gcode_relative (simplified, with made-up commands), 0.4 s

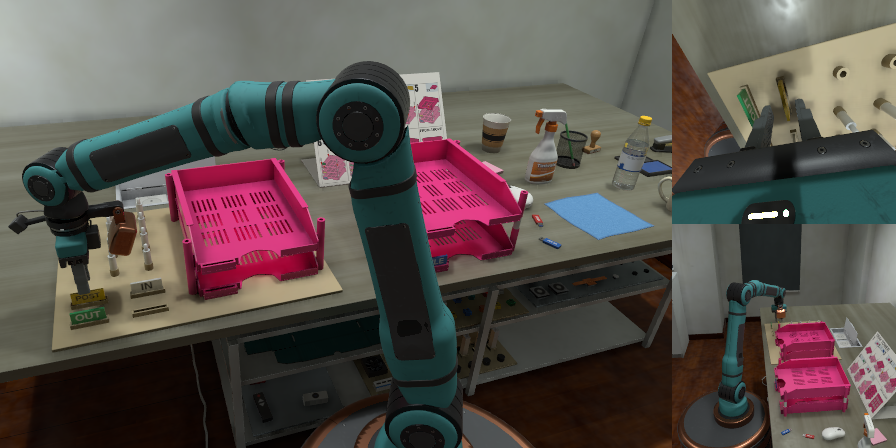R 486 527 67, 0 0 -100, 99 -12 0, 32. Camera -483 514 734, 75 -41 -52, -46 -89 4

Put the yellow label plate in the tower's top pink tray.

G91 G1 X0.4 Y-0.3 Z-23.0
